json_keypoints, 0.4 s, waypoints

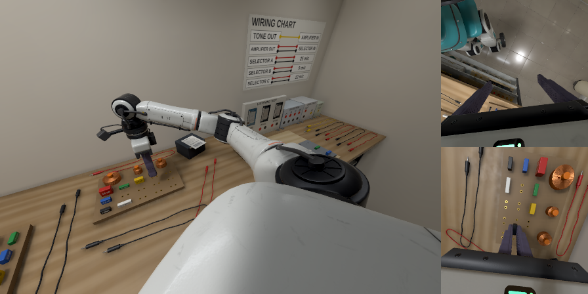R 525 -335 952, -1 0 -100, 82 -57 -1, 11. L 270 331 1142, 0 0 -100, 0 100 0, 128. Base. Head -64 35. Camera 108 -79 1356, 36 -74 -57, -90 -44 0
{"right": {"points": [526.1, -335.2, 1072.5, 512.5, -326.8, 952.6, 537.8, -344.2, 952.4]}, "left": {"points": [270.0, 330.5, 1262.4, 270.0, 404.6, 1142.5, 270.0, 256.6, 1142.3]}, "base": [0.0, 0.0, 0.000], "head": [-1.121, 0.607]}

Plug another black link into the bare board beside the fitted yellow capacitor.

{"right": {"points": [547.1, -313.0, 1040.6, 539.1, -307.3, 920.6, 555.6, -318.7, 920.6]}, "left": {"points": [270.0, 330.5, 1262.5, 270.0, 404.5, 1142.5, 270.0, 256.5, 1142.5]}, "head": [-1.119, 0.607]}
